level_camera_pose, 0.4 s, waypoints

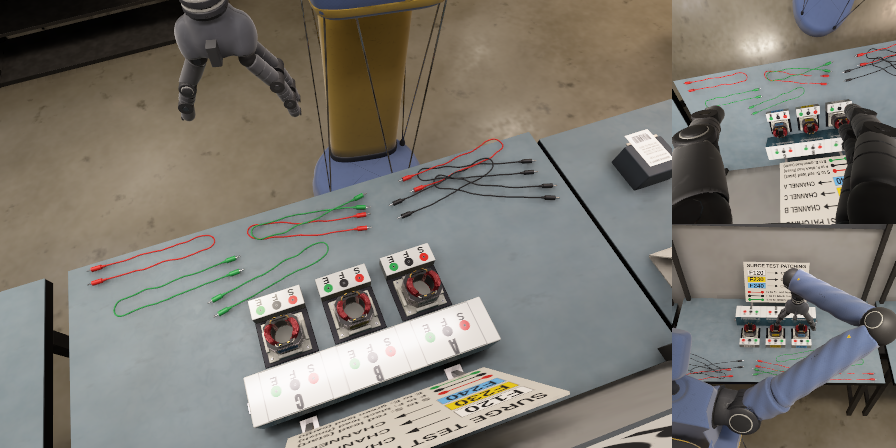R -186 515 499, 0 100 -1, 100 0 9, 152, tips 0 -92 177, 15 90 178, -15 90 178. Base. Camera 992, -4 89 46, 100 5 0
R454629375500600499600500509152t500500500i500500500m500500500 B500500500

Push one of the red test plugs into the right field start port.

R416621374502599490595495468152
